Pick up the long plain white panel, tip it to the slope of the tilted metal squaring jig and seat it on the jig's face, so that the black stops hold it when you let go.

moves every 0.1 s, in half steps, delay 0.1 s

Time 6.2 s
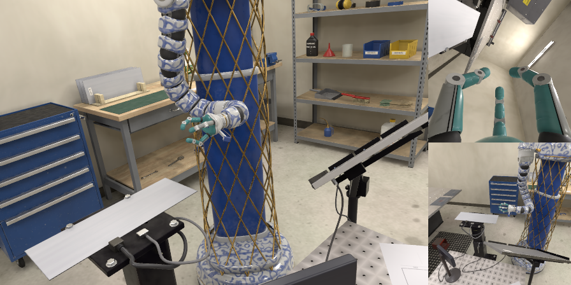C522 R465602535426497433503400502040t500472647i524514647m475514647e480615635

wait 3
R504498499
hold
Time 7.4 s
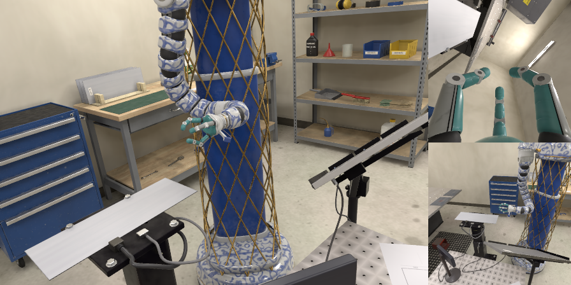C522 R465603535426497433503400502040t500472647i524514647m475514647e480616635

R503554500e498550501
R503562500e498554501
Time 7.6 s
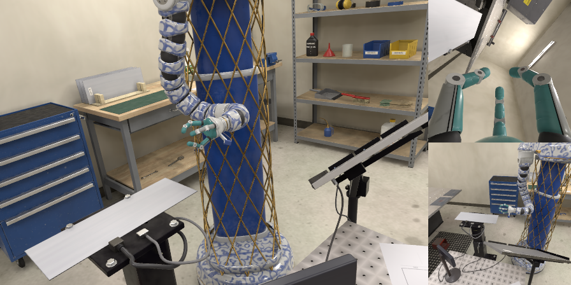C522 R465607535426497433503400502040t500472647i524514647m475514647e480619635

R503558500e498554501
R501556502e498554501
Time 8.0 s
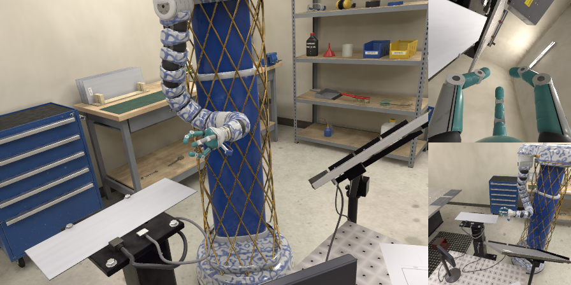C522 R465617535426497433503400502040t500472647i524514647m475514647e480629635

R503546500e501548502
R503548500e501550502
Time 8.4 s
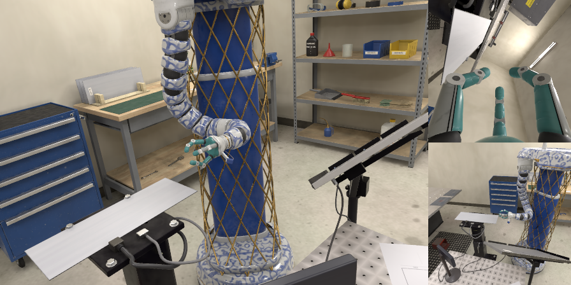C522 R465626535426497433503400502040t500472647i524514647m475514647e480638635

R502552499e500552500
R501552502e500552500
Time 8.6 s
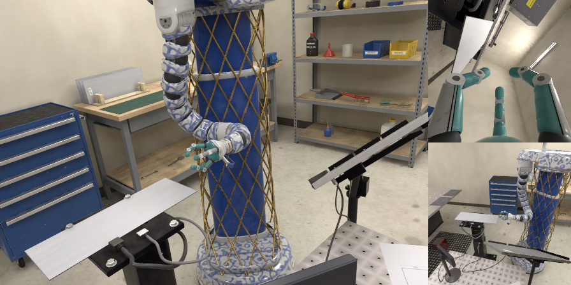C522 R465631535426497433503400502040t500472647i524514647m475514647e480642635

R501550502e498552501
R503552500e500552500
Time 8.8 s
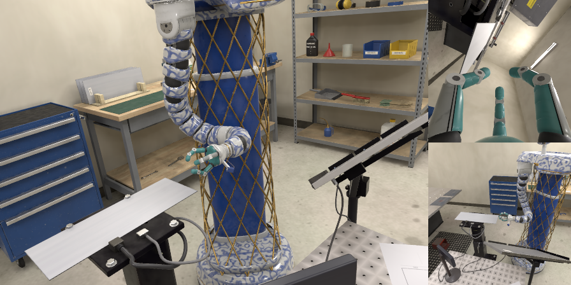C522 R465635535426497433503400502040t500472647i524514647m475514647e480647635

R503550500e500550500
R503548500e500548500
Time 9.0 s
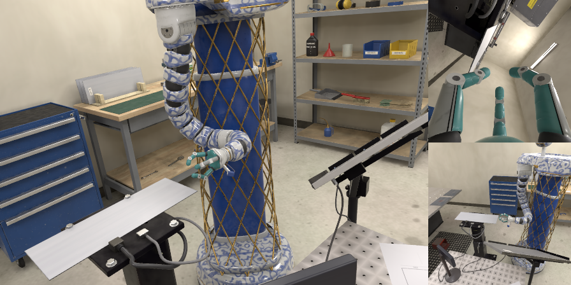C522 R465640535426497433503400502040t500472647i524514647m475514647e480651635

R501538502e501546502
R500526500e503538500
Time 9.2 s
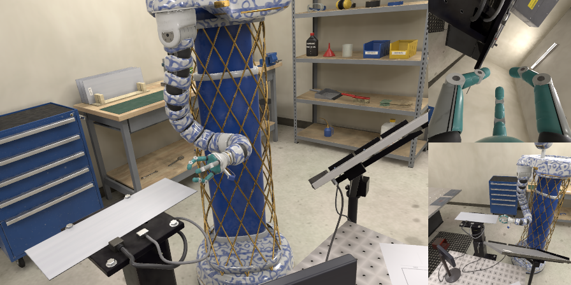C522 R465644535426497433503400502040t500472647i524514647m475514647e480656635

R502514499
R503506500
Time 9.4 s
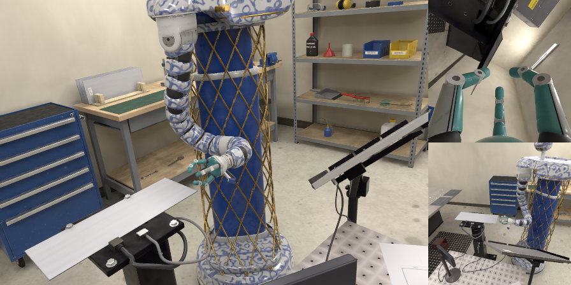C522 R465647535426497433503400502040t500472647i524514647m475514647e480659635

hold
hold
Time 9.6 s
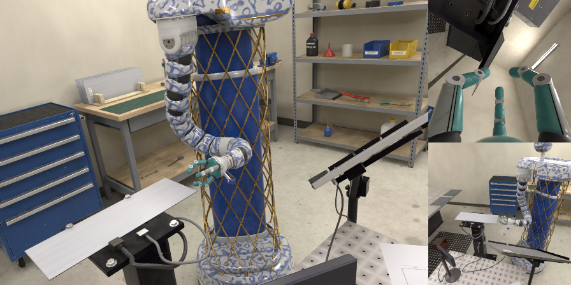C522 R465648535426497433503400502040t500472647i524514647m475514647e480661635

hold
R494510487
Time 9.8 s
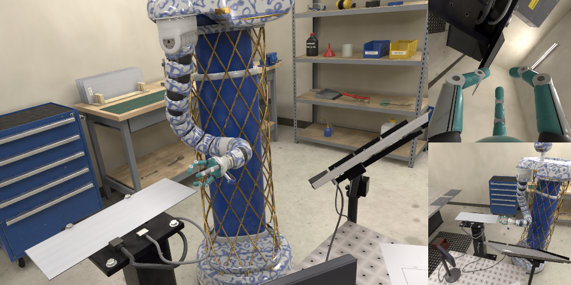C522 R465648535426497433503400502040t500472647i524514647m475514647e480661635

R484518471499498498500
R462520451499496498500
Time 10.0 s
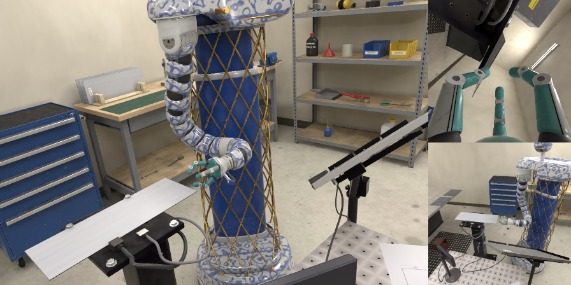C522 R464649534426497433503400502040t500472647i524514647m475514647e480661635

R441516434500492500500t500505500i495497500m505497500e458512467
R426510428500492500500e448510465
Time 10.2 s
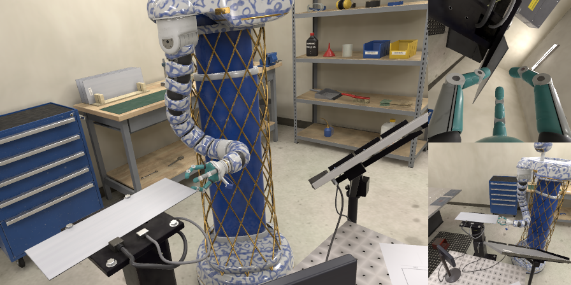C522 R461651529427497432502400502040t500472647i524514647m476514647e479662633

R424506428500490500500t500505500i495497500m505497500
R430502436500492500500t500505500i495497500m505497500
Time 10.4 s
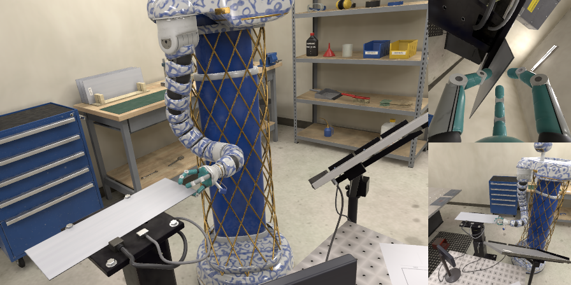C522 R454651522428497431502400503031t500477647i520512647m479512647e475663629

R439502447500492500500t500501500i499499500m501499500
R450502458t500508497i490494495m510494495
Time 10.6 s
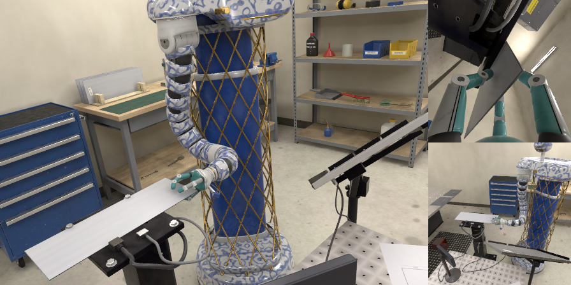C522 R448651516429496429502400503026t500479647i518510647m482510647e471663626

R462502466t500505500i495497500m505497500
R473500476e480502485
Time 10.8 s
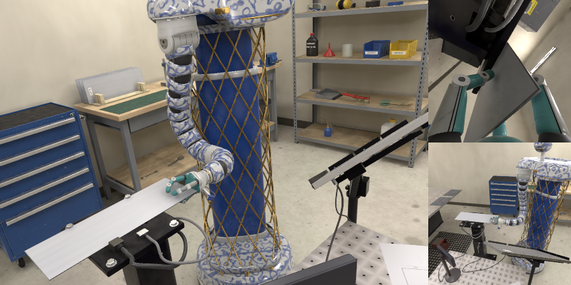C522 R444652513430497428502400503017t500483645i514508645m486508645e469664624

R483500483t500502501i499500502m501500502
Rt500504500i496498500m504498500
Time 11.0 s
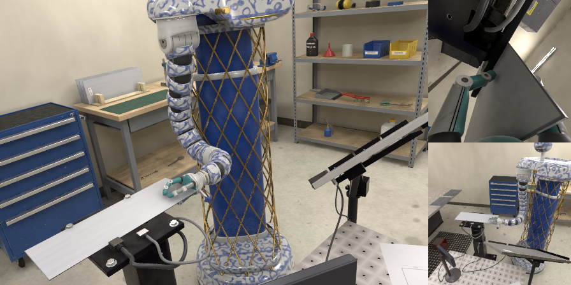C522 R442652510430496428502400503015t500484646i513507647m487507647e468664623

Rt500505500i495497500m505497500
Rt500499500i495497500m505497500
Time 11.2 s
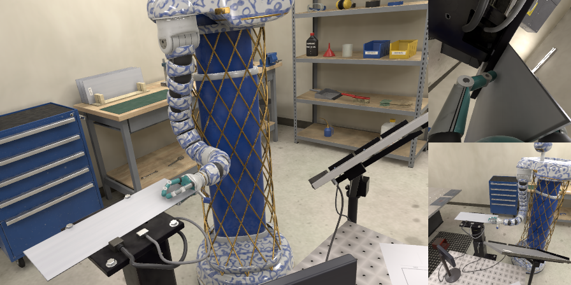C522 R441652510431497428502400503010t500486647i511506647m489506647e467664622

Rt500499500i495497500m505497500
Ri495497500m505497500
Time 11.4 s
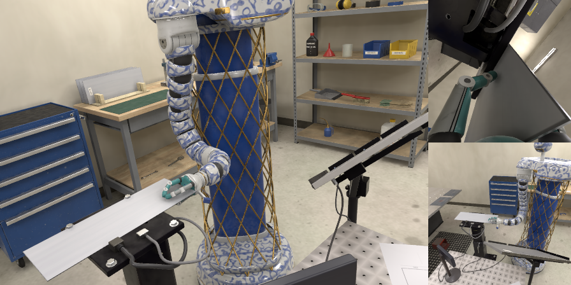C522 R441652510431497428502400503006t500486647i508505647m492505647e467664622

Rt500507497i493496495m507496495
Rt500518491i481489485m519489485
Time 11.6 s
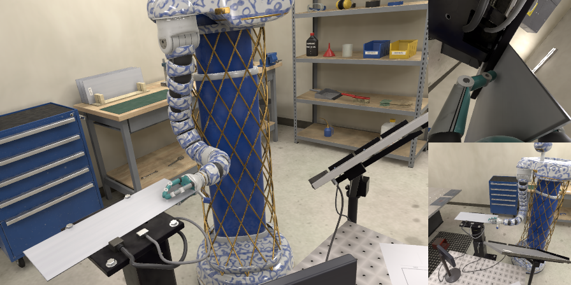C522 R441652510431497428502400503004t500486647i507503648m493503648e467664622

Rt500527484i470484473m530484473
R503496500497498503500t500529481i468483469m532483469
R503494500492498509500m532483470
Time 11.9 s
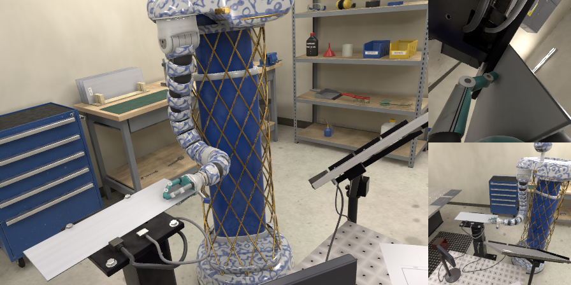C522 R441652510431497428502400503000t500489646i505501645m495501645e467664622

R501486502487500513500
R503474500486500514500
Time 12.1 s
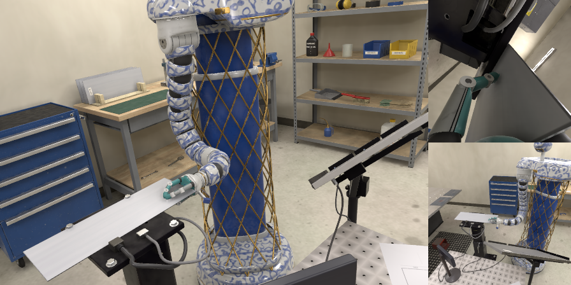C522 R441652510431495428503400504000t500490646i505501645m495501645e466664622

R501454502486500511500
R501436502489500509500
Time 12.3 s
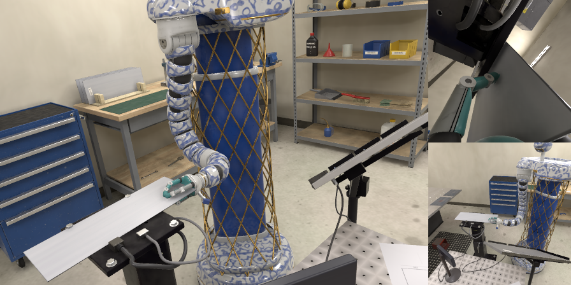C522 R441650510432489428508401508000t500490646i505502645m495502645e463665621

R501414502i468484470e496486488
R501400502493500508500m531485471e499482486
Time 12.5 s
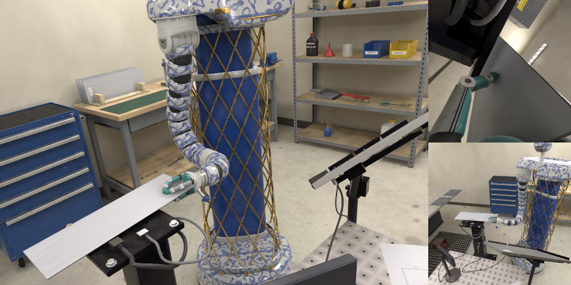C522 R441645510432486428509401511000t500489646i505501645m495501645e463665621

R503400500e503482485
R503412500e504484486
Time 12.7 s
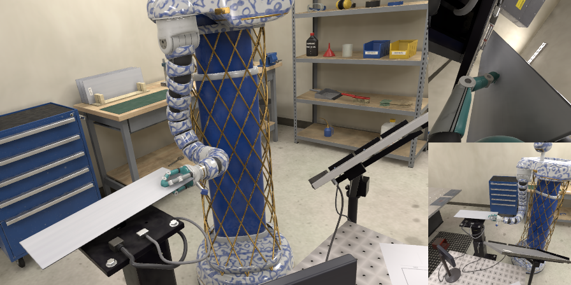C522 R441637510432486428509401511000t500489646i505501645m495501645e464663620

R503438500
R501462502
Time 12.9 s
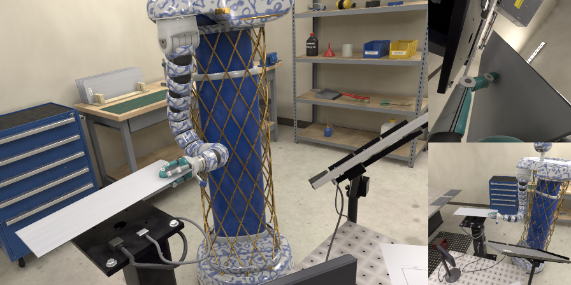C522 R441629510432486428509401511000t500489646i505501645m495501645e466661619

R501484502
hold
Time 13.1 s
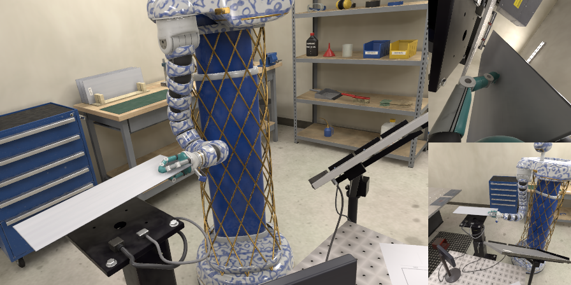C522 R441625510432485428509401511000t500489646i505501645m495501645e467659618

Ri469484471
hold
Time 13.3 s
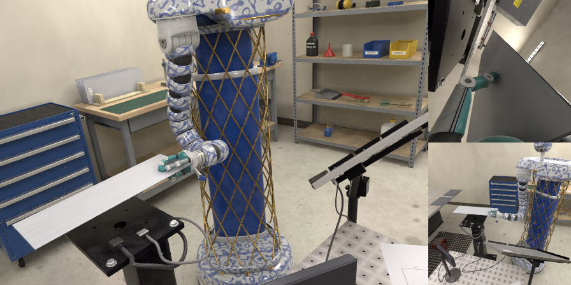C522 R441625510432485428509401512000t500489646i505501645m495501645e467659618

R504496502
R512496506
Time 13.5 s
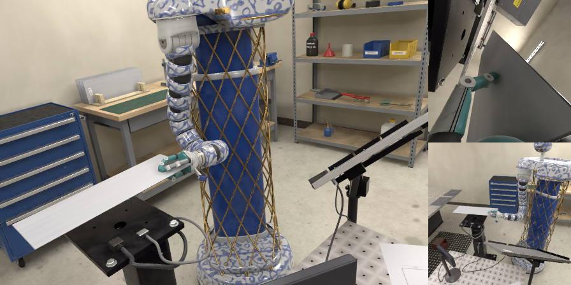C522 R441625510432485428510401512000t500489646i505501645m495501645e467660618

R527494511494498505500
R555492520491492502500
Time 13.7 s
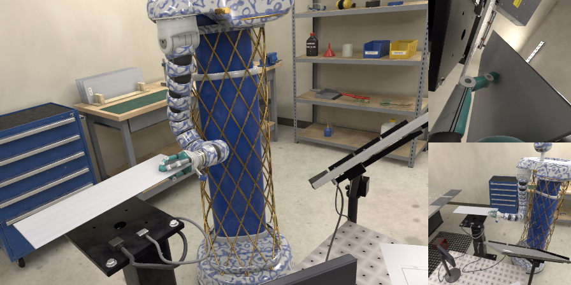C522 R442625510432485428510401512000t500489646i505501645m495501645e467660618

R580488528489488499500
R603486535487486497500e533498535
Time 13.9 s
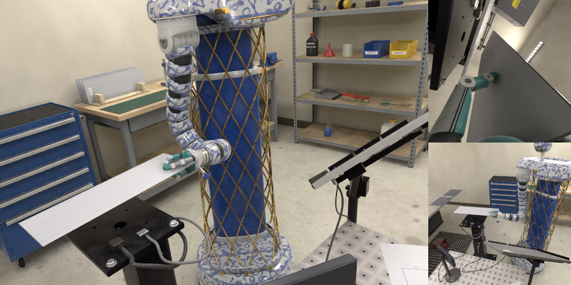C522 R446624512433485427508401514000t500489646i505501645m495501645e468659619

R615486540485484497500e563492552
R626484544483484495500e581484565
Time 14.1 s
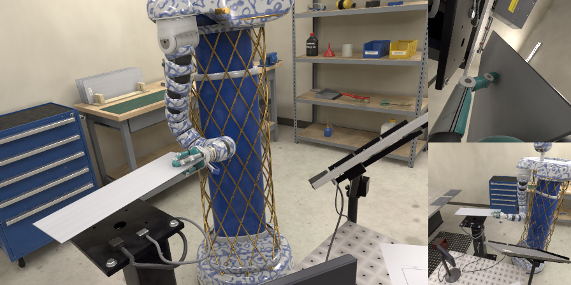C522 R455623515436485425505401516000t500489646i505501645m495501645e471659622

R632484545483482495500e565486555
R633482544483480495500e543494537
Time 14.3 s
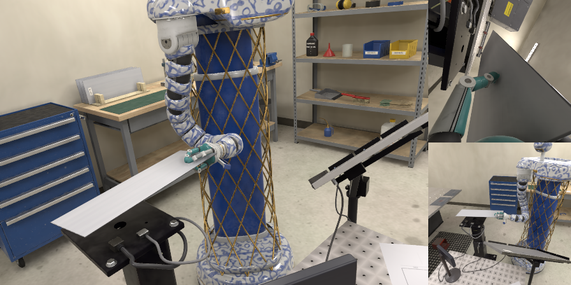C522 R466623519439484422501402520000t500489646i505501645m495501645e479657628

R632482545482480494500e526504520
R632482545482482494500e524510511
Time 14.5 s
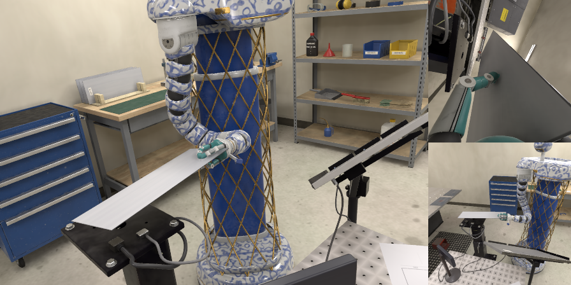C522 R478621523444483419496403523000t500489646i505501645m495501645e485655633

R633482547482482494500e528512506
R633484547483482495500e532512502
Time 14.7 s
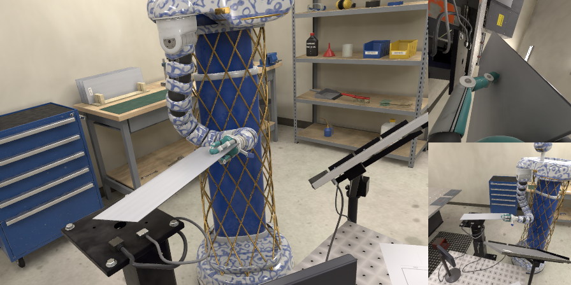C522 R489620527447482417492404526000t500489646i505501645m495501645e488655635

R633482547482482494500e540510501
R633482547482482494500e544510500
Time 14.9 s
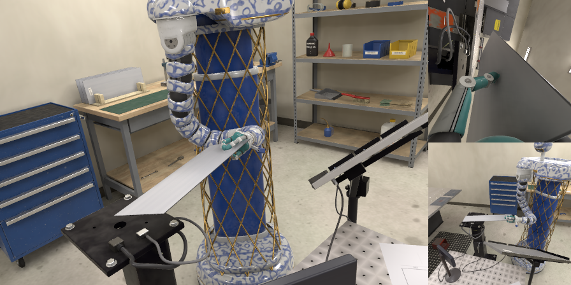C522 R501619531451481415487405529000t500489646i505501645m495501645e491655636

R632484545484482493500e547508501
R633484544484480493500e550508498
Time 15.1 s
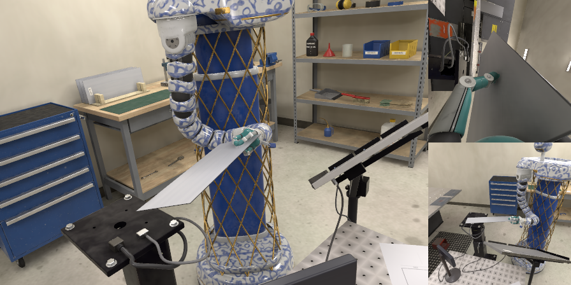C522 R512618535455479413483407532000t500489646i505501645m495501645e496655637

R633482544482480494500e553506498
R632482545482480494500e556504499
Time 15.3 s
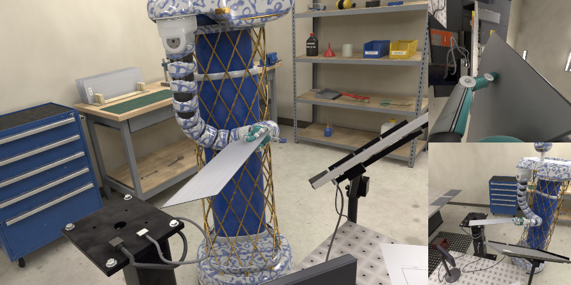C522 R524617539459478411477409534000t500489646i505501645m495501645e501655637

R632482545482482494500e560504498
R632484545482482491500e562502496
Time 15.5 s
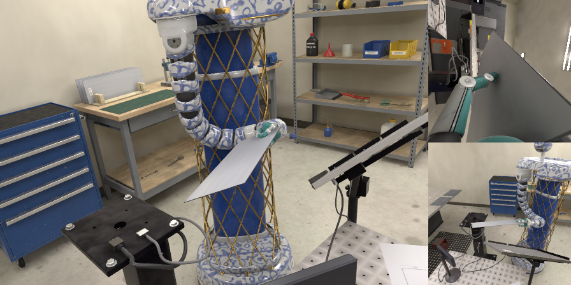C522 R535615543463475410473411536000t500489646i505501645m495501645e506655638

R633484544484480493500e564498497
R633482544482480491500t500528480e566494498
